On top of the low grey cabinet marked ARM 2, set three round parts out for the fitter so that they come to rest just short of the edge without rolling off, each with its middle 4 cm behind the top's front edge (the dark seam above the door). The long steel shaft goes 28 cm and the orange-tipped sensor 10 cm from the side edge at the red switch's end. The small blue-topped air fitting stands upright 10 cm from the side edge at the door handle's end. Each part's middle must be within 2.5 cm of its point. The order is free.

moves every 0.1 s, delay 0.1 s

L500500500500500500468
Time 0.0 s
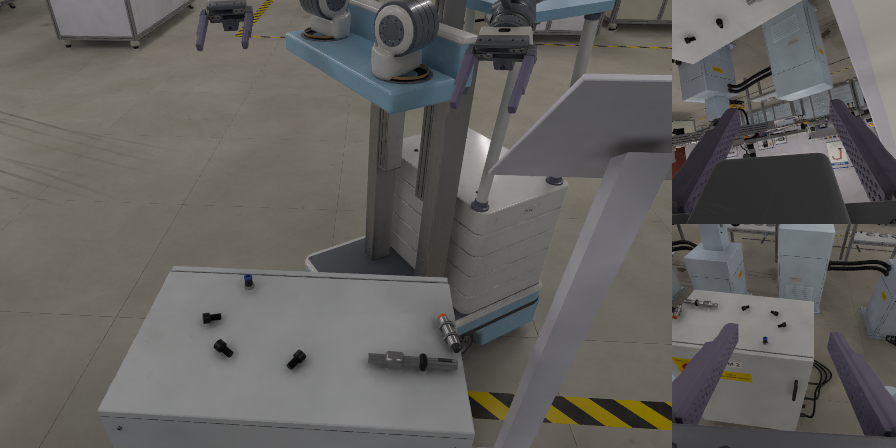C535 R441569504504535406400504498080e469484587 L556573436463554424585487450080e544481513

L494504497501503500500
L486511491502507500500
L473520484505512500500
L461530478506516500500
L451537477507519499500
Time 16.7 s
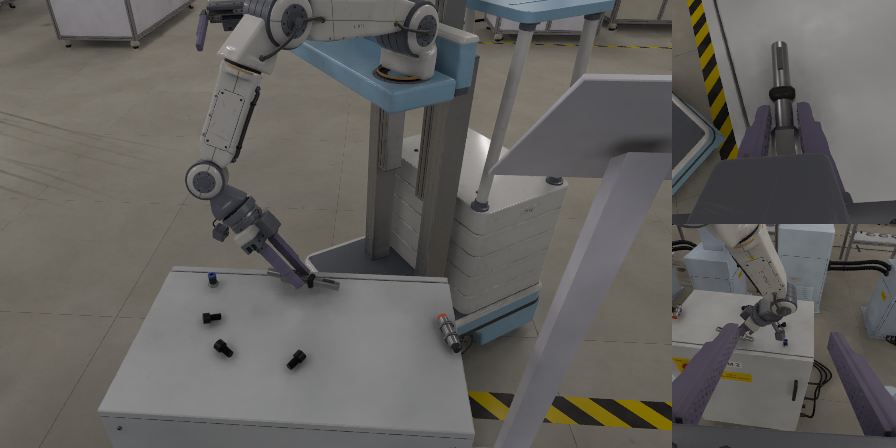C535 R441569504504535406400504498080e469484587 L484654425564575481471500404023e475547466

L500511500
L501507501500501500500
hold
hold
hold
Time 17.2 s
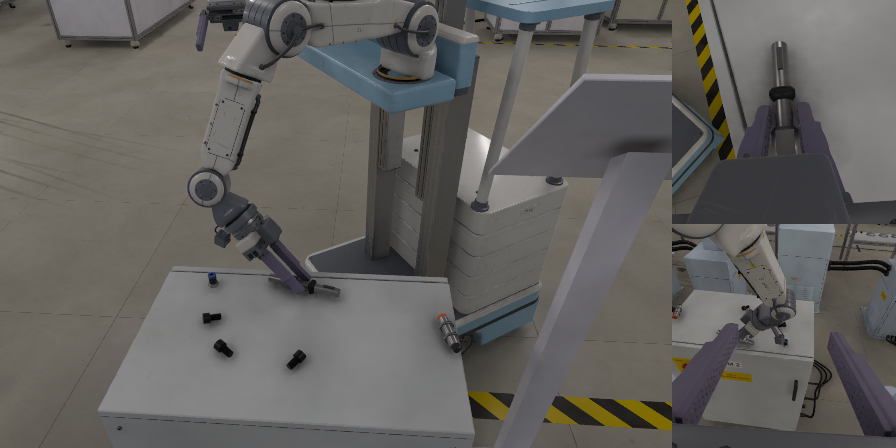C535 R441569504504535406400504498080e469484587 L484657425564575480470500405023e475549466

L500500500500500500526
hold
hold
hold
L500498500
L499488500
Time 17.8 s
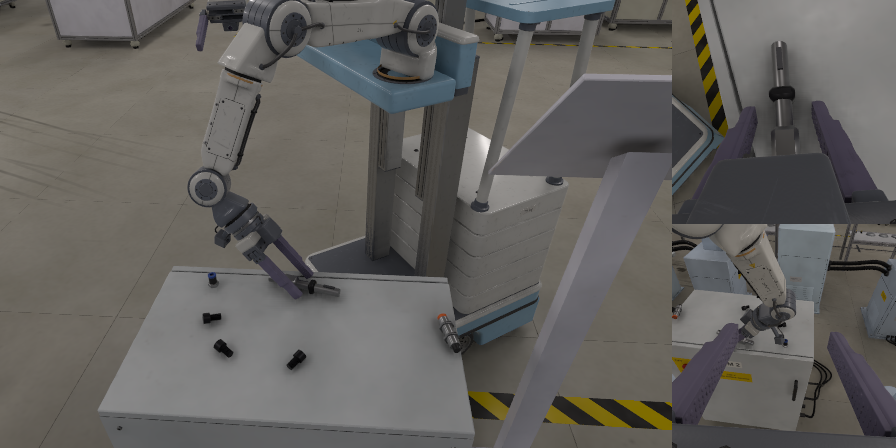C535 R441569504504535406400504498080e469484587 L484657425564575480470500405049e475549466

L500476500500501500500
L511467495500506500500
L525464489499512500500
L538471483499517499500
L544481481500521499500
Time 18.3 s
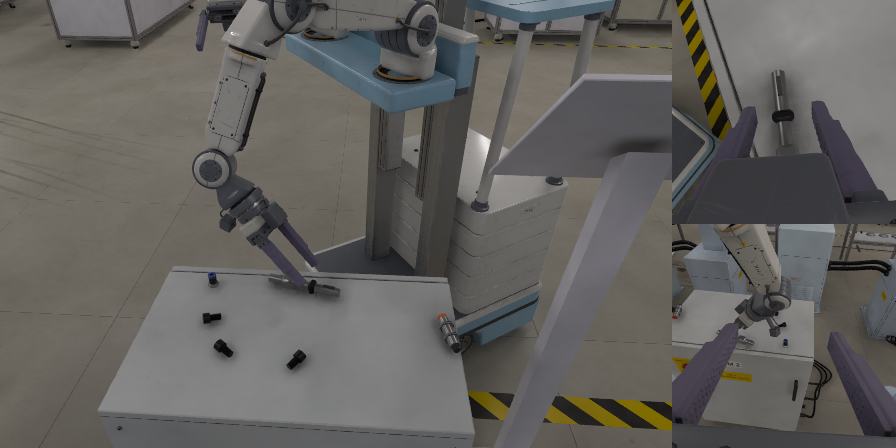C535 R441569504504535406400504497080e469484587 L489647423562574475463500407049e477540466

L545491481500523499500
L545496482500524500500
L543499483500523500500
L540500484501522500500
L537501485501520500500
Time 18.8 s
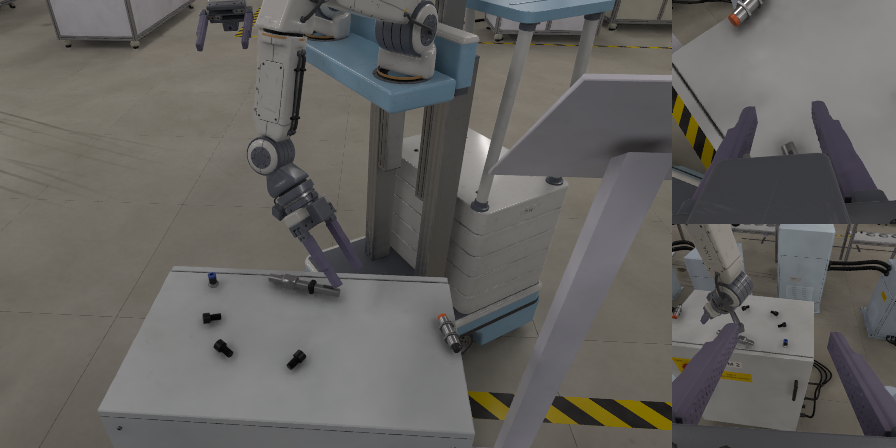C535 R441569504504535406400504497080e469484587 L508644415551574455434500425049e490527462

L535501486500520500500
L534501486500519500500
L534501486500519500500
L534501486500520500500
L535501485500520500500
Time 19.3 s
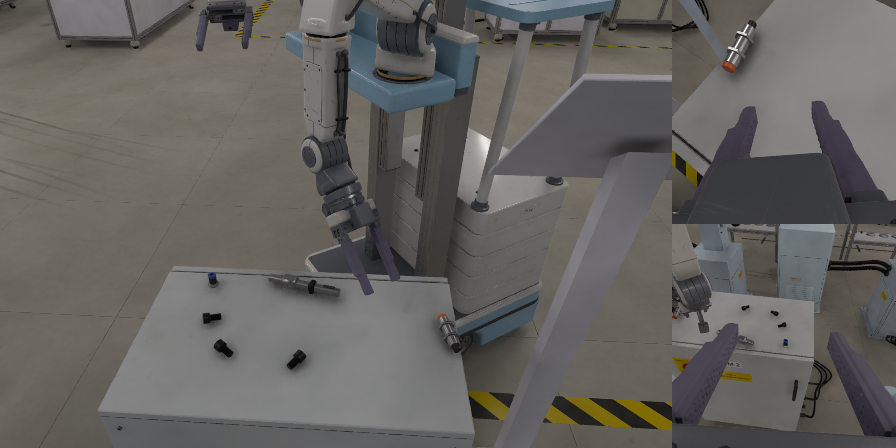C535 R441569504504535406400504497080e469484587 L521644410539574445418500443049e500525456

L536501485500521500500
L537501485500521501500
L538501485500522501500
L538501485500521501500
L536501486500518500500
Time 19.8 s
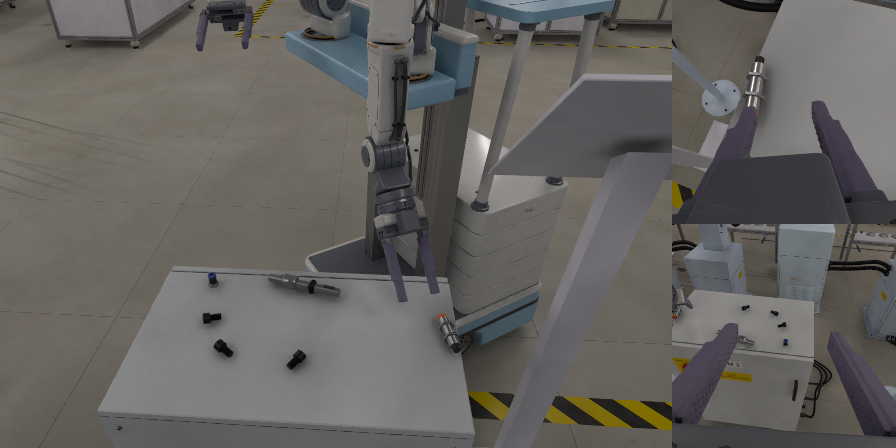C535 R441569504504535406400504497080e469484587 L538645403519574436404500471049e526524449

L533501488500514500500
L523500492500509500500
hold
hold
L501500499
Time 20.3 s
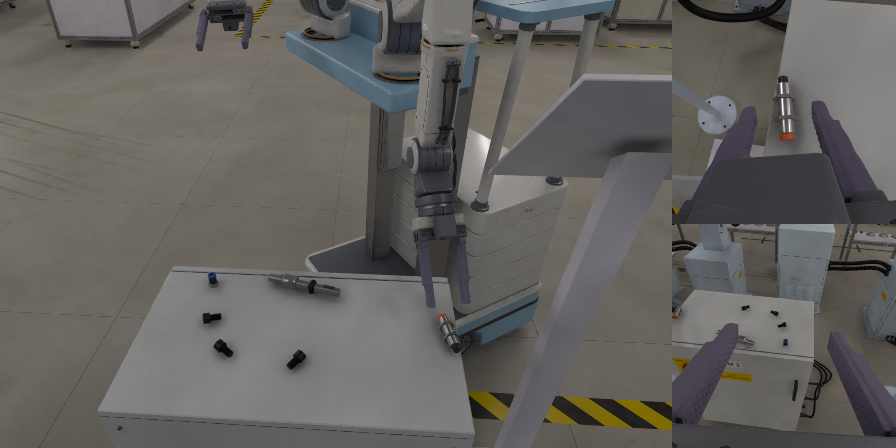C535 R441569504504535406400504498080e469484587 L546645400511574434401500483049e539524448

hold
hold
L501509496
L501518492
L502526488
L502528487
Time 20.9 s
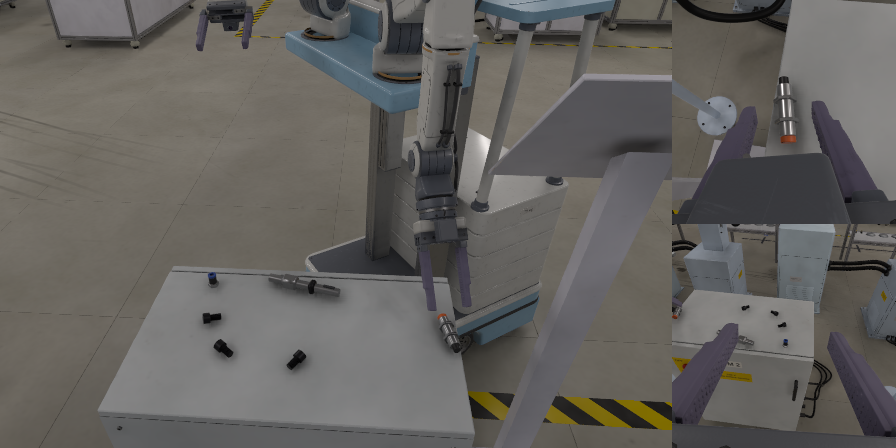C535 R441569504504535406400504498080e469484587 L547648399511574434401500483049e539529446

L502525489500499500500
L502521491
L501513495
hold
hold
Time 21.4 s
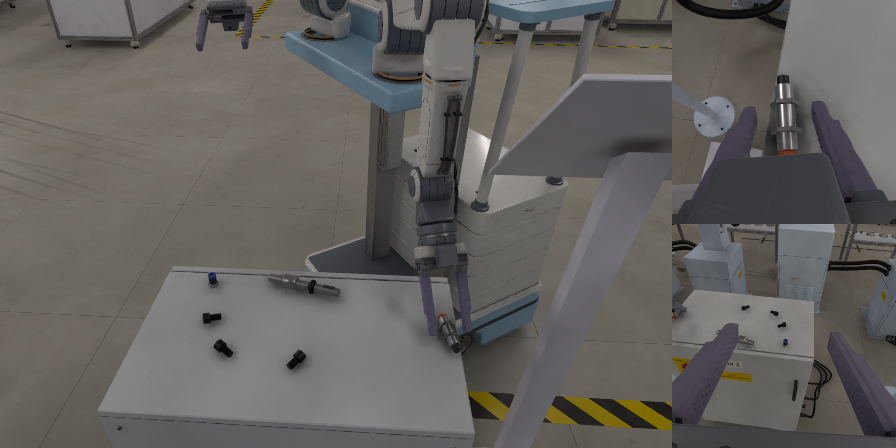C535 R441569504504535406400504498080e469484587 L548656395512574434402500482049e540536443

hold
L500500500499500500460
L500500500499500500460
L500500500500500500463
hold
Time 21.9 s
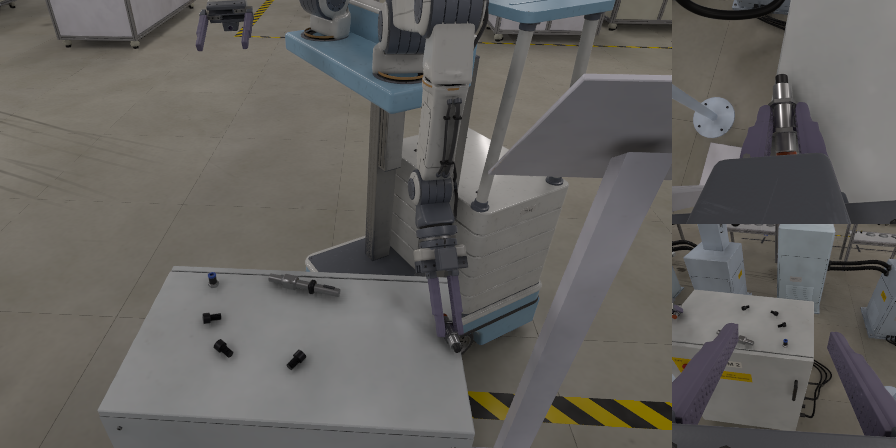C535 R441569504504535406400504498080e469484587 L548657395512574434402500482019e540537443

L500498500
L500490500
L499479502500499500500
L494468510500493500500
L487464520500487500500
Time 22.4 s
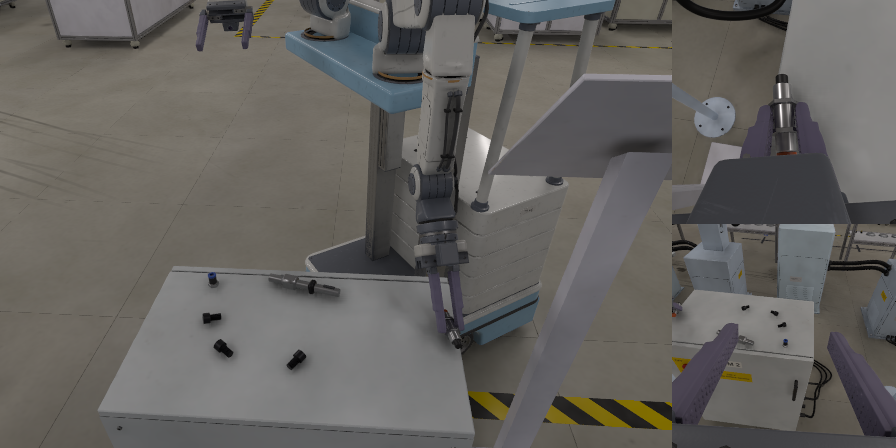C535 R441569504504535406400504498080e469484587 L548653395512574434402500482019e540534444

L479469530500481499500
L473478538500478499500
L470489543500477499500
L469498546500477500500
L471508545500477500500
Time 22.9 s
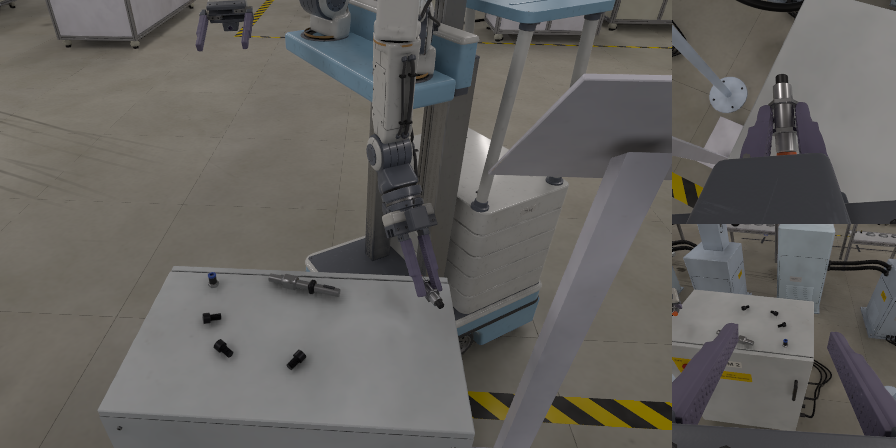C535 R441569504504535406400504498080e469484587 L537644409531574440411500454019e518523451

L474517541500478500500
L481524531500481499500
L488526520500486499500
L494520511500491500500
L498512505
